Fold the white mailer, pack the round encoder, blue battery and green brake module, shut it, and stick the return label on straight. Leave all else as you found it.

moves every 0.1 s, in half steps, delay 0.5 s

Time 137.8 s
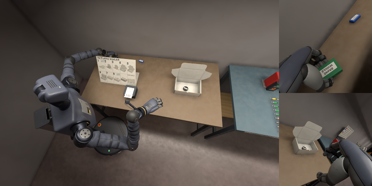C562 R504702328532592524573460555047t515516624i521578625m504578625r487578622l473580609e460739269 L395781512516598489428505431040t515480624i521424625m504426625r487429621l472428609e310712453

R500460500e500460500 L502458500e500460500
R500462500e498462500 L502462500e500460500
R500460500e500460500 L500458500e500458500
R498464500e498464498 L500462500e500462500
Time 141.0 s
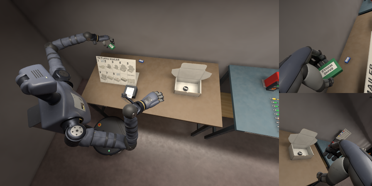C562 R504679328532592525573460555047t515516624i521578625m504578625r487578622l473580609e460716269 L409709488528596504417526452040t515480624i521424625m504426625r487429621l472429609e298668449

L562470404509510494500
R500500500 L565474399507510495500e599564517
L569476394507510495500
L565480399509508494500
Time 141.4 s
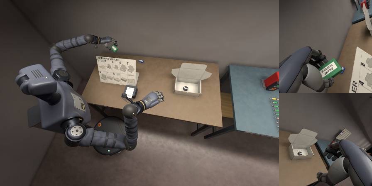C562 R504679328532592525573460555047t515516624i521578625m504578625r487578622l473580609e460715269 L420700471532594507414532460040t515480624i521424625m504426625r487429621l472429609e303674451

L540488437505506497500
L512496477
hold
L495500503
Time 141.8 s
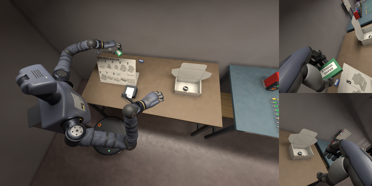C562 R504679328532592524573460555047t515516624i521578625m504578625r487578622l473580609e460716269 L434694449537592510413538468040t515480624i521424625m504426625r487429621l472429609e320688456

hold
hold
L504500499
L502500500
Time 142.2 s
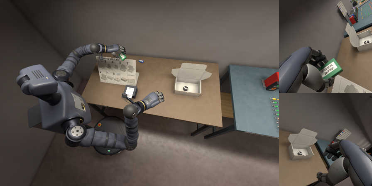C562 R504679328532592525573460555047t515516624i521578625m504578625r487578622l473580609e460716269 L442692438539591512413541473040t515480624i521424625m504426625r487429621l472429609e336695456

hold
hold
B500500497
B500500487
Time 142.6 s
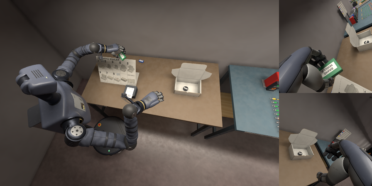C562 R504679328532592525573460555047t515516624i521578625m504578625r487578622l473580609e460716269 L442692438539591512413541473040t515480624i521424625m504426625r487429621l472429609e336695456

B500500472
R501500496 L503500495 B500500459
R499498494 B502500442
R497498495 B505500425
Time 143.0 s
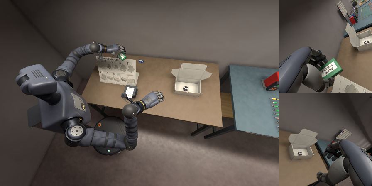C562 R504679328532592525573460555047t515516624i521578625m504578625r487578622l473580609e460716269 L442692438539591512413541473040t515480624i521424625m504426625r487429621l472429609e336695456

L498496498 B510501408
R505502497 L509500496 B511502399
B501503414
L505502497 B496502423
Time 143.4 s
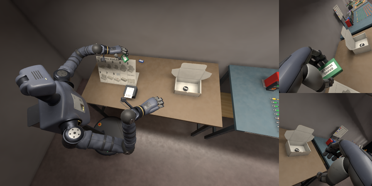C562 R503679317533592522576460550047t515516624i521578625m504578625r487578622l473580609e457716263 L448692431540591509411541478040t515480624i521424625m504426625r487429621l472429609e342695456

B494502433
B494502444
R483492505 L483494505 B496501457
B498501470
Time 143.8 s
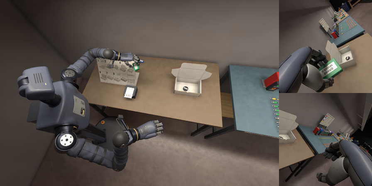C562 R502679281538592514586460531047t515516624i521578625m504578625r487578622l473580609e444716240 L476692404541591500409541500040t515480624i521424625m504426625r487429621l472429609e375695454

L515508505 B499501481
R515506503 L511506504 B501501492
R499498504 L496498503 B506501499
B514501499
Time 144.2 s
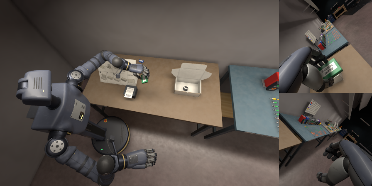C562 R488678250540591506590459513047t515516624i521578625m504578625r487578622l473580609e425716221 L487691376540591492411541518040t515480624i521424625m504426625r487429621l472429609e403695445

R498498502 Lt501472492i499518496r501503500 B522501496
B530501491
B537500489
B544500488
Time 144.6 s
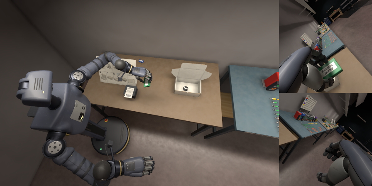C562 R488679245540592505591460509047t515516624i521578625m504578625r487578622l473580609e418716217 L491692371539591490411541522040t515480624i521424625m504426625r487429621l472429609e410695441

B549499489
B555499490
B560499492
B563499493
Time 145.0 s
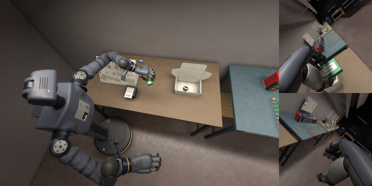C562 R498678247540591505591459511047t515516624i521578625m504578625r487578622l473580609e429716218 L500692374540591491411541520040t515480624i521424625m504426625r488428622l472429609e416695442

B566498493
B569498494
B570498497
B569498499
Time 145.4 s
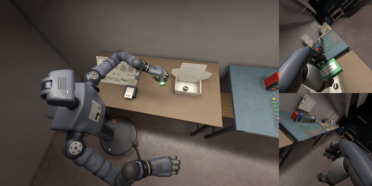C562 R520678245540591505591459510047t515516624i521578625m504578625r487578622l473580609e450716216 L523692371540591490411541521040t515480624i521424625m504426625r488428622l472429609e439695441

B568498499
B566498501
B563498502
B560499503
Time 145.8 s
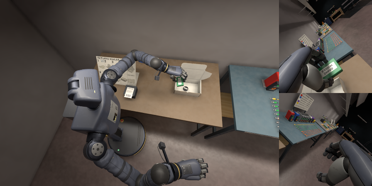C562 R550679242540592504591460509047t515516624i521578625m504578625r487578622l473580609e478716214 L554692368540591490411541522040t515480624i521424625m504426625r488428622l472429609e469695438

B555499503
B549499503
B543499502
B536499503
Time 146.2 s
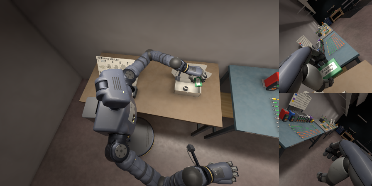C562 R580679239540592504591460509047t515516624i521578625m504578625r487578622l473580609e508716212 L584692365540591490412541522040t515480624i521424625m504426625r488428622l472429609e500695436

B529499502
B521499502
B513499502
hold
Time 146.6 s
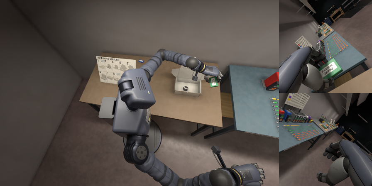C562 R603679237540592504591460509047t515516624i521578625m504578625r487578622l473580609e532715210 L608692364539591490411541522040t515480624i521424625m504426625r488428622l472429609e525695434

B501499502
B500499505
B500499510
B499499515
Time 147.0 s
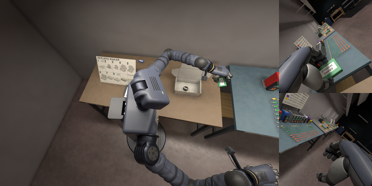C562 R615679237540592504591460509047t515516624i521578625m504578625r487578622l473580609e546715209 L620692363539591490411541522040t515480624i521424625m504426625r488428622l472429609e538695434

B500499520
L498500502500498500500 B500499525
R498498502 L496498503 B500499530
B500499535
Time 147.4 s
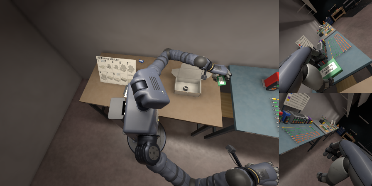C562 R616678239540591505591460511047t515516624i521578625m504578625r487578622l473580609e549715210 L618692366540591491411541521040t515480624i521424625m504426625r488428622l472429609e537695434

B500499539
L500500502 B500499543
B500499547
B500499552
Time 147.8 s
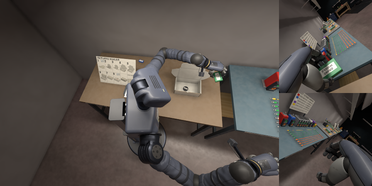C562 R621679249540592508590460517047t515516624i521578625m504578625r487578622l473580609e555716215 L614692375540591494410541514040t515480624i521424625m504426625r488428622l472429609e530695438

B501499556
R498498502 B501499559
B500499562
L498500500 B500499565
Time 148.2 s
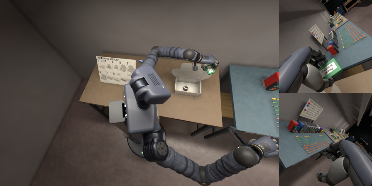C562 R628679268538592513587460528047t515516624i521578625m504578625r487578622l473580609e565715225 L605692392541591499409541502040t515480624i521424625m504426625r488428622l472429609e514695443

B501499568
B501499571
B501499574
B501499576
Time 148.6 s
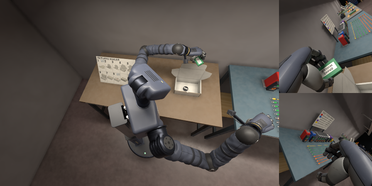C562 R633678295535592519581460543047t515516624i521578625m504578625r487578622l473580609e578715241 L588692414540591506410541486040t515480624i521424625m504426625r488428622l472429609e491695448

R498500500 B501499579
R498500500 B501499580
B501499581
B501499583
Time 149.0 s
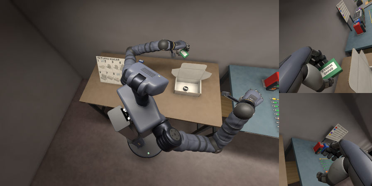C562 R632678329531592526570460559047t515516624i521578625m504578625r487578622l473580609e590715264 L563692435538591514415541467040t515480624i521424625m504426625r488428622l472429609e461695448

B501499584
B501499584
B501499585
L498498498 B501498586
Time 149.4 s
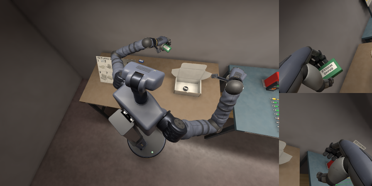C562 R623679366523592533554460574047t515516624i521578625m504578625r487578622l473580609e598715293 L530692453534591523425541448040t515480624i521424625m504426625r488428622l472429609e428695440

B501498585
B502498584
B502498584
L502500500t502473492m501507498r500504499 B501498584
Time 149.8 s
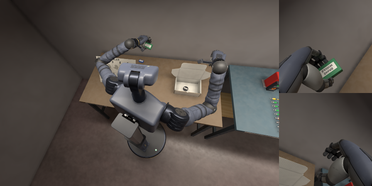C562 R603679402514592538533460586047t515516624i521578625m504578625r487578622l473580609e598715325 L492692462527591531441541430040t515480624i521424625m504426625r488428622l472429609e396695423

B501498583
B502498580
B502498579
B501498578
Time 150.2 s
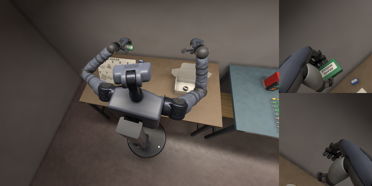C562 R575679432504592540509460591047t515516624i521578625m504578625r487578622l473580609e590715356 L451692460518591537461541417040t515480624i521424625m504426625r488428622l472429609e369695398

B501498576
B501498572
B501497569
B501497567
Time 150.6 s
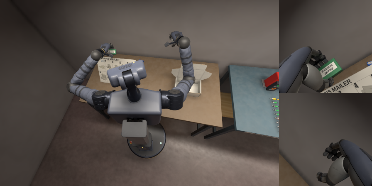C562 R541678452494592540486460590047t515516624i521578625m504578625r487578622l473580609e574715383 L414692449508591540483541410040t515480624i521424625m504426625r488429622l472429609e350695369

B501497564
R502500500 B500497561
B500497557
L502498500 B501497552
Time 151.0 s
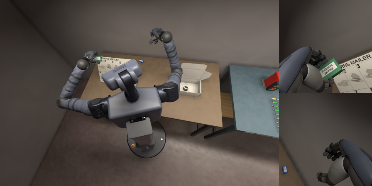C562 R506679464485592537466460585047t515516624i521578625m504578625r487578622l473580609e555715404 L384692432498591541505541409040t515480624i521424625m504426625r488429622l472429609e340695338

B501497549
B500497546
R502500502 B500497542
B500497536
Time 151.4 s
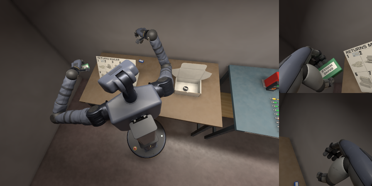C562 R475679467478592533450460577047t515516624i521578625m504578625r487578622l473580609e534715418 L362692411490591540522541411040t515480624i521424625m504426625r488429622l472429609e337695310

B500497532
B500497527
L502500502 B500497523
R502500502 B500497519
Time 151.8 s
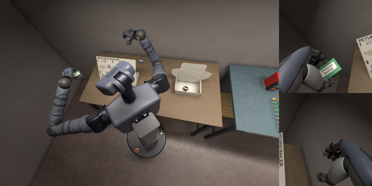C562 R452679465473592530439460568047t515516624i521578625m504578625r487578622l473580609e517715426 L348692394485591538535541416040t515480624i521424625m504426625r488429622l472429609e339695289

R504500499 L502500502 B501497513
B501497508
R502500502 B501497505
hold
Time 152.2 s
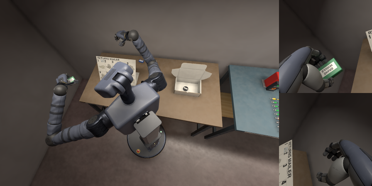C562 R438678462470592527433460562047t515516624i521578625m504578625r487578622l473580609e505715429 L341692381481591536543541420040t515480624i521424625m504426625r488429622l472429609e342695275

hold
R548518525496514501500t500498500i500502500m500501500r500502500l500502500 B500500500
R595538548490528502500
R613550553488532502500
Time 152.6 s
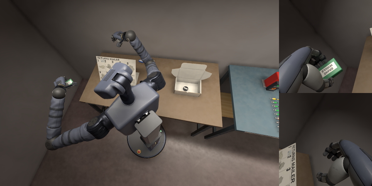C562 R433679460469592526431460560047t515516624i521578625m504578625r487578622l473580609e500715430 L338692376480591535546541421040t515480624i521424625m504426625r488429622l472429609e343695269

R607556554488530502500
R594562553490530500500
R583564549490532500500
R572568545490532500500e535536462
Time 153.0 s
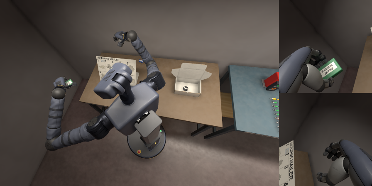C562 R439682464471592526435461565048t515515624i521579625m504579625r487579622l473581609e502717430 L338692375480591535546541421040t515480624i521424625m504426625r488429622l472429609e344695268

R568574544488532500500
R560576543488532500500
R551580543490532500500
R542586538490532500500
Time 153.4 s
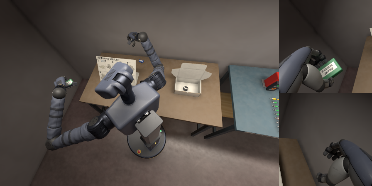C562 R463694476475594524453466582050t515514624i521579625m504579625r487580622l473582609e519725423 L339692376480591535546541421040t515480624i521424625m504426625r488429622l472429609e344695269

R536592536490532500500
R529600533490532500500
R524608530490532502500
R520612529490532502500
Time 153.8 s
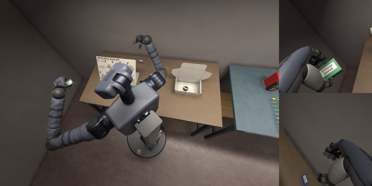C562 R477711486480596521475474593050t515514624i521579625m504579625r487580622l473582609e525732415 L338692376480591535546541421040t515480624i521424625m504426625r488429622l472429609e344695269

R512614530490532500500
R493614534490532500500
R475608536490530502500
R465598529492524502500
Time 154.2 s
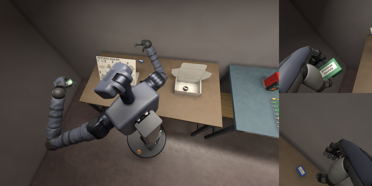C562 R485732493484597517499482598050t515514624i521579625m504579625r487580622l473582609e526739408 L338692376480591535546541421040t515480624i521424625m504426625r488429622l472429609e344695269

R462586526496518501500
R465572519
R470556514500502500500
R481530508
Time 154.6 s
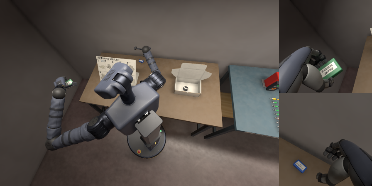C562 R486757500486598513523491597050t515514624i521580625m504579625r487580622l473582609e520744403 L339692376479591535546541421040t515480624i521424625m504426625r488429622l472429609e344695269

R492508502
hold
hold
hold
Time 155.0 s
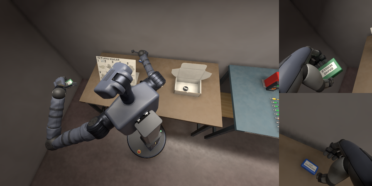C562 R479776505487599511534494594050t515514624i521579625m504579625r487580622l473582609e509744403 L338692376480591535546541421040t515480624i521424625m504426625r488429622l472429609e344695269

hold
R484518509500498498500t500501500i500499500m500499500r500499500l500499500
R471534516
R476540513498498498500
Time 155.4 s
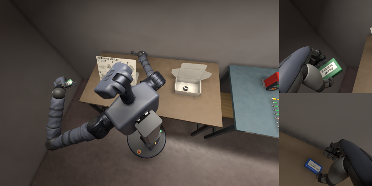C562 R477778506487599511534494594050t515514624i521579625m504579625r487580622l473582609e507744404 L338692376480591535546541421040t515480624i521424625m504426625r488429622l472429609e344695269

R491538506 Lt503473493
R500538500500498500500
R502534498
R500520498
hold
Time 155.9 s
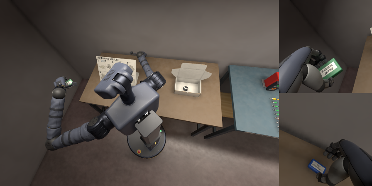C562 R474782508488599510533494594049t515515624i521579625m504579625r487579622l473581609e504743405 L339692376479591535546541421040t515480624i521424625m504426625r488429622l472429609e344695269

hold
Rt500504500i500496500m500496500r500496500l500497500
Rt500512500i500488500m500488500r500488500l500489500
Rm500488500r500488500l500489500
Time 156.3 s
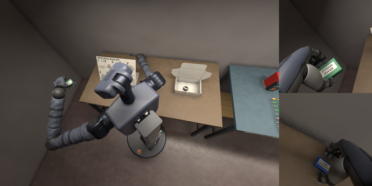C562 R473790508488599509531495595048t515515624i521579625m504578625r487579622l473581609e503742406 L338692376479591535546541421040t516480624i521424625m504426625r488429622l472429609e344695269

Rt500511500i500489500m500489500r500488500l500489500
Rt500498500i500501500m500495500r500495500l500495500 Lt501472492m500506499
Rt501505498i500498499m500499499r500497500l500496500
Rt502517495i500493498m501498498
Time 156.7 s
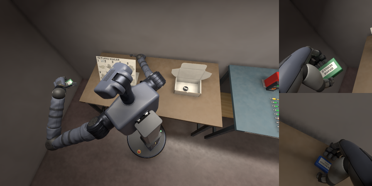C562 R473791508488599509531495595047t515516624i521578625m504577625r487578622l473580609e503742406 L338692376480591535546541421040t516480624i521424625m504427625r488429622l472429609e344695269

Rt503528491i499487496m501496497
Rt502527491i499486496m501494497r500496499
Ri499485496m500492498r501495498l500499500
R500496500i500484496r501494498
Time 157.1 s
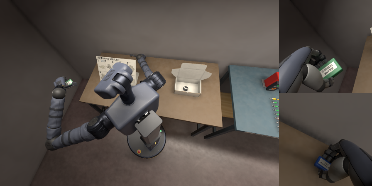C562 R473791508488599509531495595029t515523625i521569626m504566626r487565622l473567609e503742406 L338692376480591535546541421040t516480624i521424625m504426625r488429622l472429609e344695269

R500480500t501525492
R502462502r500496499
R502454502
R500458500
